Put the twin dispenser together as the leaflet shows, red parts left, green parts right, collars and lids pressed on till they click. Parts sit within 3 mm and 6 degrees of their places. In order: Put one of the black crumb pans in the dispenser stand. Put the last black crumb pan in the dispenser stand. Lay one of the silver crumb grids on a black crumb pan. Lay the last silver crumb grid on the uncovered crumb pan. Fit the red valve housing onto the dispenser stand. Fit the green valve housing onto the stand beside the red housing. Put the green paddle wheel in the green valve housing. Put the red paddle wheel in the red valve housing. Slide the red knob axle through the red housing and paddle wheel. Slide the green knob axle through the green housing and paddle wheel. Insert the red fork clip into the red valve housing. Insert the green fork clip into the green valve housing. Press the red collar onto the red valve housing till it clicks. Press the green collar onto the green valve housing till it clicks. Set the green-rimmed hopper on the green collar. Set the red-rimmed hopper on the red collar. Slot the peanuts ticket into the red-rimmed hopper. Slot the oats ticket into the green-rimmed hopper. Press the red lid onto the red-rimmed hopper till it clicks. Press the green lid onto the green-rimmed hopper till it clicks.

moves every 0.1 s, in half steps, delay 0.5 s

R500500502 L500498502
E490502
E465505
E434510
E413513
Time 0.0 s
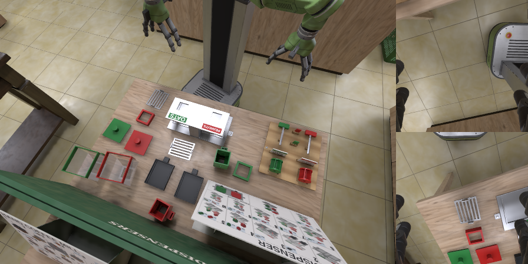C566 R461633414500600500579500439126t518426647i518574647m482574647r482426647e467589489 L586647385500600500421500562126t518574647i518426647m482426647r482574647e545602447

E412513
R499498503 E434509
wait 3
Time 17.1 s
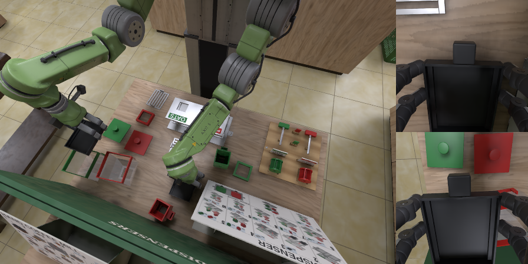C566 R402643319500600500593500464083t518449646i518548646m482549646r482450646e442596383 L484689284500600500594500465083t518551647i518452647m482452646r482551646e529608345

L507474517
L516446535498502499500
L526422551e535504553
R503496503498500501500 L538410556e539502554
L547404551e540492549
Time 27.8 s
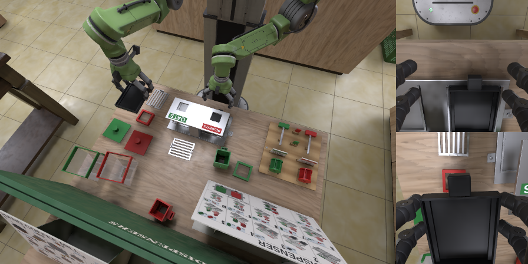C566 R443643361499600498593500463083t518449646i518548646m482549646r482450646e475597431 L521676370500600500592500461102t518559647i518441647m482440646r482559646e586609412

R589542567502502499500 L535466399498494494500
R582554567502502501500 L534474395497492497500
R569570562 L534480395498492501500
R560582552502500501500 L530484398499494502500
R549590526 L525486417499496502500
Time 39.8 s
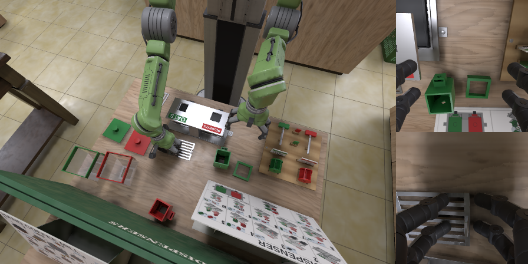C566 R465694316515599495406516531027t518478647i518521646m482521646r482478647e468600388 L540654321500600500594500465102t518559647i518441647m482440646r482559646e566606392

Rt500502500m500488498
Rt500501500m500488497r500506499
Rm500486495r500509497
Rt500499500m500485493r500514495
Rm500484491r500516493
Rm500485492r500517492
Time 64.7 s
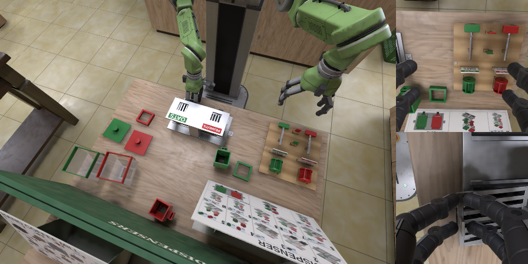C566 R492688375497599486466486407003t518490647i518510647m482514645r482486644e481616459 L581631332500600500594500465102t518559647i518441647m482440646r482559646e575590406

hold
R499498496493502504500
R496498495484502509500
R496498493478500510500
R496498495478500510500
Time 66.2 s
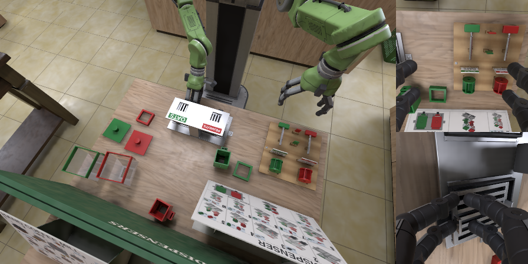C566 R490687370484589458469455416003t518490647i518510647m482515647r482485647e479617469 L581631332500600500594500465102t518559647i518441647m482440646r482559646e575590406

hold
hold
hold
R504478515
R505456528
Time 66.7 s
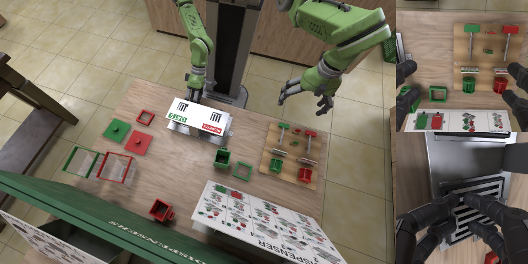C566 R489687369482585450470447421003t518490647i518510647m482515647r482485647e478617472 L581631332500600500594500465102t518559647i518441647m482440646r482559646e575590406

R495442536
R476442540499502498500
R445446542499502496500
R418452541499502496500
R400460536499502496500
R394466531
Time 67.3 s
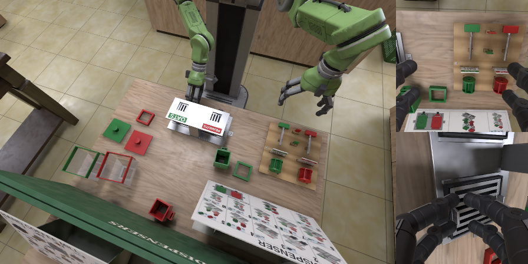C566 R490682371482585450470447421003t518490647i518510647m482515647r482485647e477617475 L581631332500600500594500465102t518559647i518441647m482440646r482559646e575590406

R395476524499500502500
R398484522500498506500
R415490517502498508500
R437492513
R467496507
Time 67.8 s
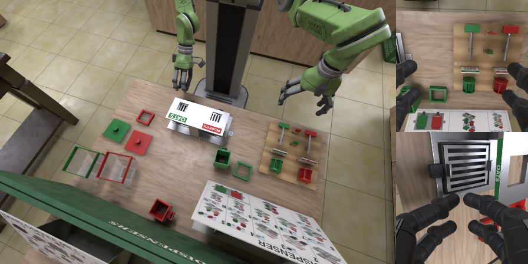C566 R472669382485585450467448421003t518490647i518510647m482515647r482485647e481611491 L581631332500600500594500465102t518559647i518441647m482440646r482559646e575590406

R486498504
hold
hold
hold
B505499500
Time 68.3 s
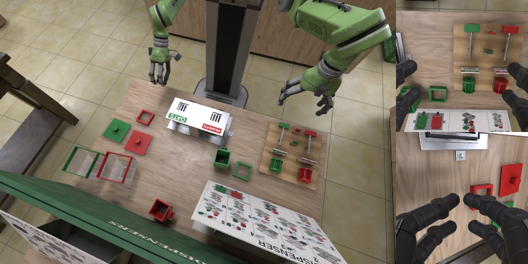C566 R452665386483585450470447420003t518490647i518510647m482515647r482485647e489611490 L581631332500600500594500465102t518559647i518441647m482440646r482559646e575590406

B513498500
B524496500
B534495500
B543494501
B550493501
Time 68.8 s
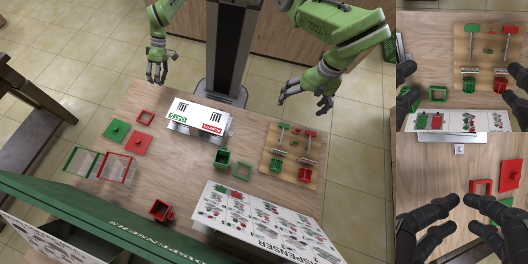C566 R451665386482585450470447421003t518490647i518510647m482515647r482485647e489611489 L581631332500600500594500465102t518559647i518441647m482440646r482559646e575590406

B555492500
B558492500
B559492500
B559491501
B556491501
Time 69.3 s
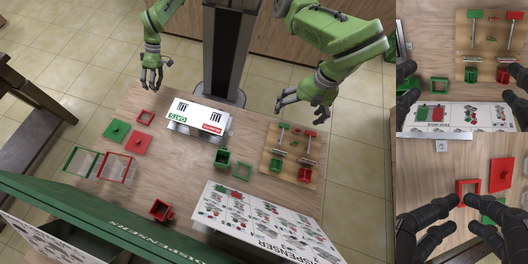C566 R445665375482585450470447421003t518490647i518510647m482515647r482485647e482611478 L575631321500600500594500465102t518559647i518441647m482440646r482559646e568590394

B552492501
B547494500
B539495500
B530496500
B520497500
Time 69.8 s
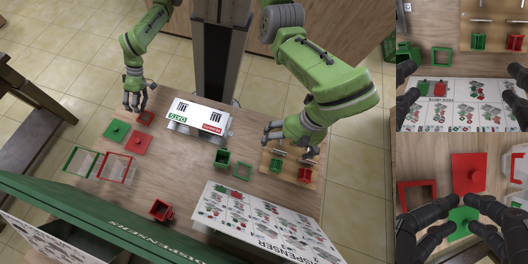C566 R430665348482585450470447420003t518490647i518510647m482515647r482485647e468611452 L560631294500600500594500465102t518559647i518441647m482440646r482559646e554590368

B510498500
hold
hold
hold
hold
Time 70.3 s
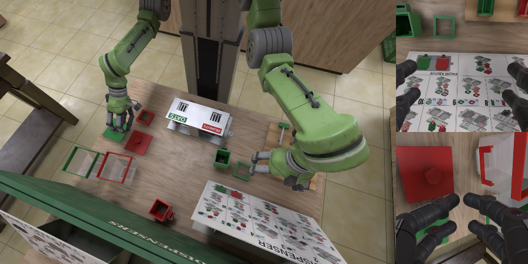C566 R419665326482585450470447420003t518490647i518510647m482515647r482485647e457611430 L549632273501600500594500465102t518559647i518441647m482440646r482559646e543590347

hold
hold
hold
hold
hold
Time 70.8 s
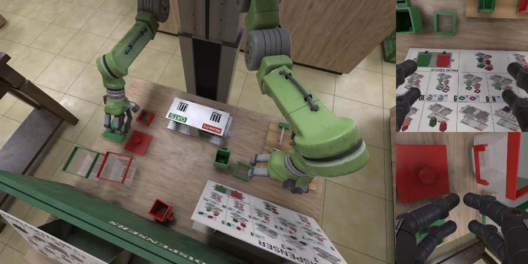C566 R419665327482585450471447421003t518490647i518510647m482515647r482485647e456611430 L549631273500600500594500465102t518559647i518441647m482440646r482559646e543590346

hold
L471502501t500496500i500504500m500505500r500495500
L440506500499498502500t500490500i500510500m500510500r500489500
L409510500499496502500t500492500i500501500m500501500r500498500
L391512502497496505500t500491501i500514501m500514501r500486501
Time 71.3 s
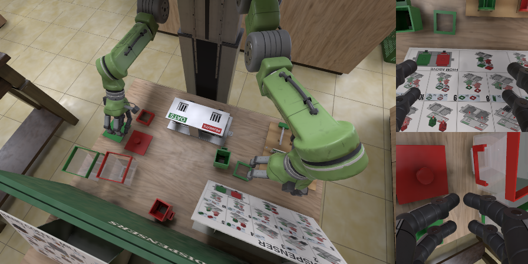C566 R418665326482585450471447420003t518490647i518510647m482515647r482485647e456611429 L549631272500600500594500465102t518559647i518441647m482440646r482559646e543590346

L384514506497496505500t500504500i500502500m500503500r500497500
L384514508495496505500t500502500i500504500m500504500r500495500
L385516512493496506500t500501499i500501499m500501499
L388518515491498506500t500496500
L389520517491498505500t500495500
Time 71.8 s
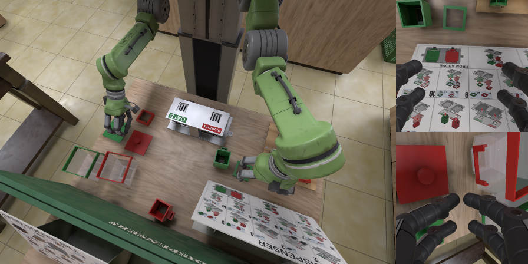C566 R419665326482585450471447420003t518490647i518510647m482515647r482485647e456611429 L538633272500600500594500467088t518551647i518447647m482447646r482552646e540590347

L388524515489498505500t500486499i500519498m500520498r500480498
L388528507489500505500t500498500i500500501m500500501r500499500
Re500498500 L393532495489504505500i500497500r500503500e465522487
L399536477490508503500m500490501
L404542459490510503500
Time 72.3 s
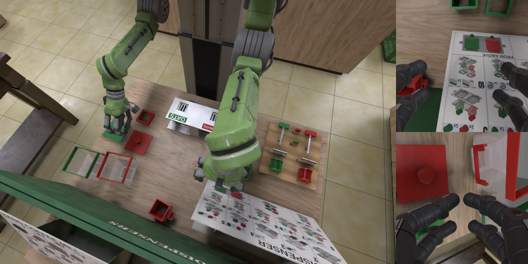C566 R418665326482585450471447420003t518490647i518510647m482515647r482485647e456611429 L509637274496600495595502470082t518550646i518453647m482453646r482547647e533592349

L416546440492512502500
L428550430496514501500
L439558427496516501500
L453564432496516501500
L471562452498512501500
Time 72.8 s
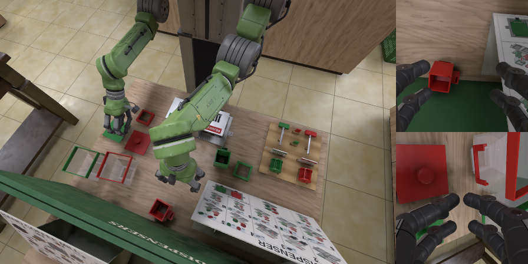C566 R418665326482585450470447420003t518490647i518510647m482515647r482485647e456611429 L481645274495599487595501468076t518546647i518455647m482455647r482545647e524596346

L489550474499508502500
L500530492
L503510497
hold
hold
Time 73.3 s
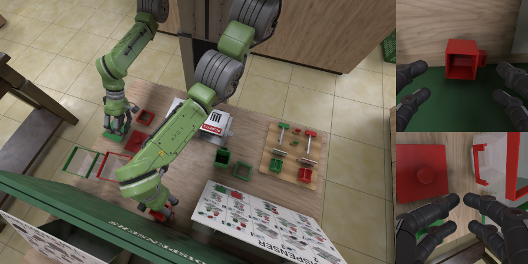C566 R418665326482585450470447420003t518490647i518510647m482515647r482485647e456611430 L462660257493599485590500457078t518547647i518453646m482453647r482547647e511593329

hold
hold
L502500499
L504500499
L504500499
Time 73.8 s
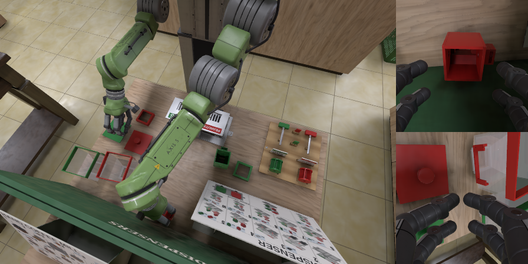C566 R418665326482585450471447420003t518490647i518510647m482515647r482485647e456611430 L460667253492599485589500454078t518547647i518453646m482453647r482547647e508592325

hold
hold
Re499488498 L502516506t500495500i500505500m500504500r500496500e498492501
L503532510498502499500r500495500
L502542508t500495500i500505500m500504500r500495500
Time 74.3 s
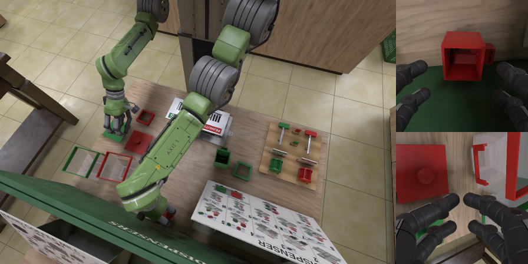C566 R418665326482585450470447420003t518490647i518510647m482515647r482485647e456611430 L460667253492599485589500454078t518547647i518453646m482453647r482547647e508592325

L501542504t500495500i500505500m500505500r500495500
L501530502t500495500i500505500m500505500r500495500
L502518501t500495500i500505500m500505500r500495500
L502508501t500495500i500505500m500505500r500495500
Lt500495500i500505500m500505500r500495500
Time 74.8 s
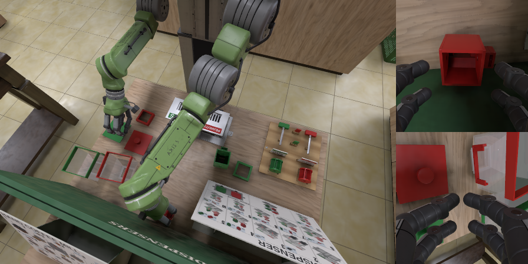C566 R418665326482585450470447421003t518490647i518510647m482515647r482485647e456609430 L461670253492599485588500453072t518543647i518456646m482455647r482544647e508591325

Lt500495500i500505500m500505500r500495500
Lt500500499i500500501m500505500r500495500
L501492502t500493498i500510498m500510498r500491498
L501484502t500479495i500530492m500529492r500471492
L501472502t500467489i500547481m500546481r500455481
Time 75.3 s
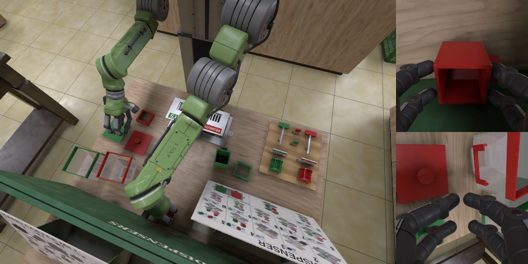C566 R418665326482585450470447420003t518490647i518510647m482515647r482485647e456609430 L461678254493598484588499453058t518536647i518463646m482462647r482537647e507592324

L502464501t500464486i500550477m500549477r500451477
L502462501m500549477
L502466501
L501480502
hold
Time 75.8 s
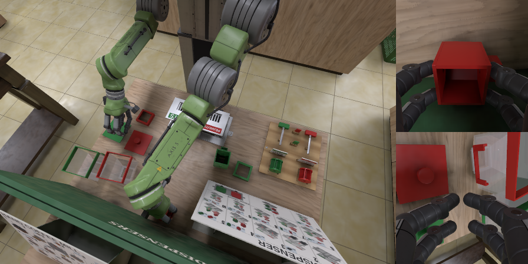C566 R418665326482585450470447420003t518490647i518510647m482515647r482485647e456609430 L460676254492598484588499453052t518533646i518465646m482466647r482534646e507592324

L501498502
hold
L503496505500498500500
L513492517502486501500
L525484533504472501500
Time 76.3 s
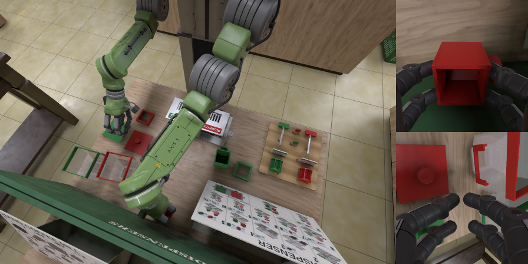C566 R418665326482585450470447420003t518490647i518510647m482515647r482485647e456609430 L461669254492598484588499453051t518532646i518465646m482466646r482533646e509592326

L537478546504458501500
L542474555504450501500
L536478550504456499500
L527484538504466499500
L515492519504482499500
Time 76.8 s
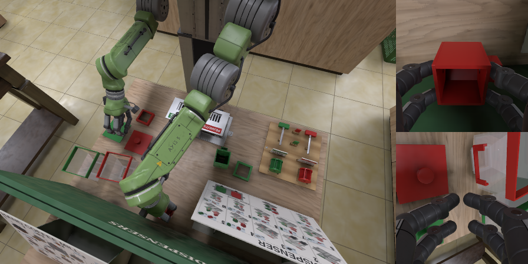C566 R418665326482585450470447420003t518490647i518510647m482515647r482485647e456609430 L462668256493599485591500459051t518532646i518465646m482466646r482533646e509592327

L506496507
hold
hold
hold
hold
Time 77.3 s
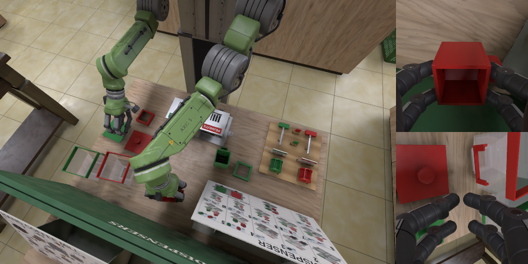C566 R418665326482585450471447421003t518490647i518510647m482515647r482485647e456609430 L470663267498599486600501492051t518532646i518465646m482466646r482533646e516595338

L501496504
L501496504
hold
hold
B499500500
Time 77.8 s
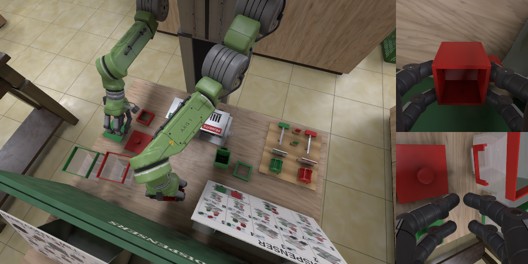C566 R418665326482585450470447420003t518490647i518510647m482515647r482485647e456609429 L471663267498599487600501493051t518532646i518465646m482466646r482533646e516595338

B492500500
B478500500
B461501500
B449501500
B442501500
L505494511498498501500 B442501500
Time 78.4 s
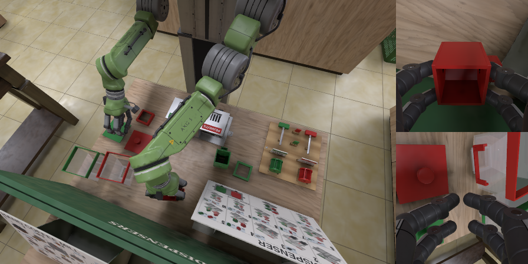C566 R418665326482585450470447420003t518490647i518510647m482515647r482485647e456609430 L471663267498599487600501493051t518532646i518465646m482466646r482533646e516595338

B447501500
B459501500
B474500500
hold
hold
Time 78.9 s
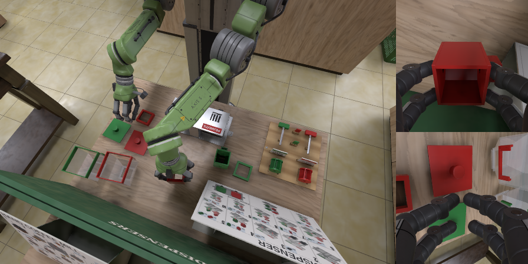C566 R425665344482585450470447420003t518490647i518510647m482515647r482485647e464609449 L478663286498599487600501493051t518532646i518465646m482466646r482533646e524596358

hold
hold
L504494507
hold
hold
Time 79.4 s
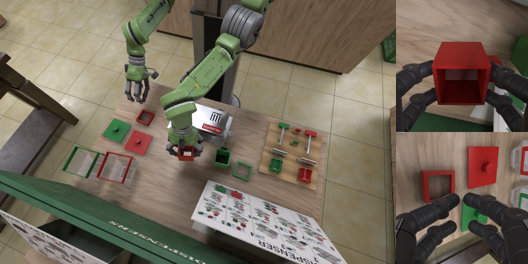C566 R432665362482585450471447421003t518490647i518510647m482515647r482485647e470610464 L485662304498599486600501494051t518532646i518465646m482466646r482533646e530595373

hold
hold
hold
L509486510501488502500
L519468524501472502500
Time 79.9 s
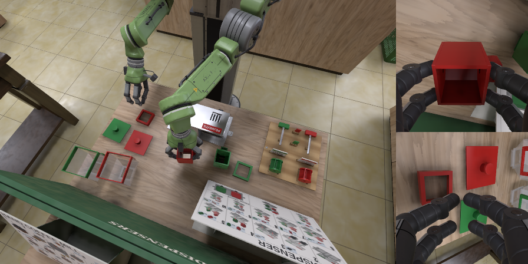C566 R432665361482585450471447421003t518490647i518510647m482515647r482485647e470609465 L484662303498599486600501494051t518532646i518465646m482466646r482533646e530595374

L531452537501460502500
L538444542501452502500
L543440544500450500500
L545442544498450499500
L546448548497450497500
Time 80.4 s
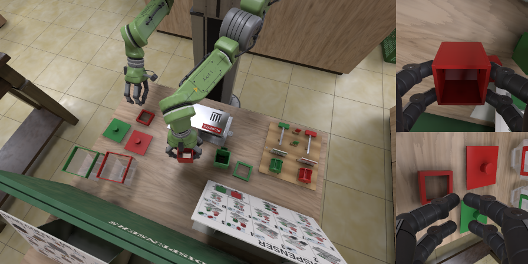C566 R431665360482585450470447420003t518490647i518510647m482515647r482485647e470609464 L484662303498599487600501496051t518532646i518465646m482466646r482533646e530595374

L549456553499450496500
L550466561501450496500
L549476568501450498500e531492547
L548484570501450498500e533502547
L546492571501450498500e532508543
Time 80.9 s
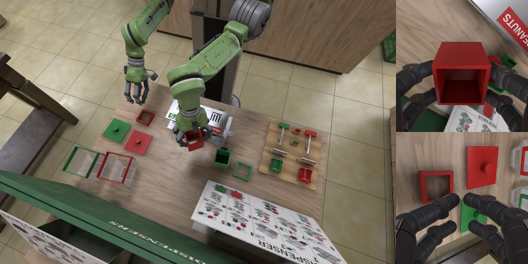C566 R432665361482585450471447420003t518490647i518510647m482515647r482485647e470609465 L494648313502599486593503536051t518532646i518465646m482466646r482533646e537593384

Re500500500 L543504567503450495500e529512540
L539516562503450495500e526508536
L529526546503460497500e519504526
L516528529501472498500
L507520512501486498500
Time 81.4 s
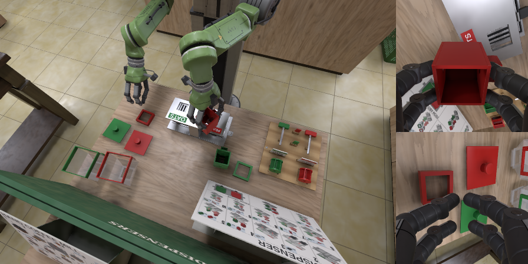C566 R432665361482585450471447420003t518490647i518510647m482515647r482485647e470609464 L506641328510599487569502572051t518532646i518465646m482466646r482533646e546591397

hold
hold
hold
hold
hold
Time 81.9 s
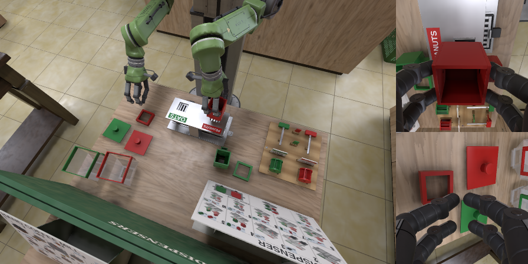C566 R432665361482585450470447420003t518490647i518510647m482515647r482485647e470609464 L514645341516599493538500592051t518532646i518465646m482466646r482533646e552593405

L501508502501498502500
L501516504
L501520502
L501518502
L501518502
L502520501
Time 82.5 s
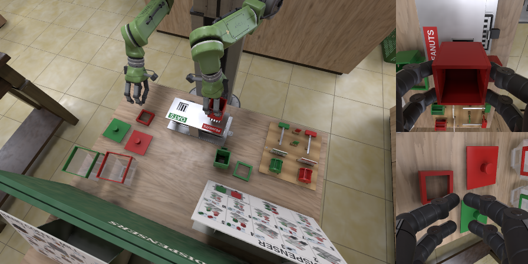C566 R432665361482585450471447420003t518490647i518510647m482515647r482485647e470609464 L514646341516598494536500593051t518532646i518465646m482466646r482533646e552593405

L500520500
L501520502
L501516502
L501512502
L501506502
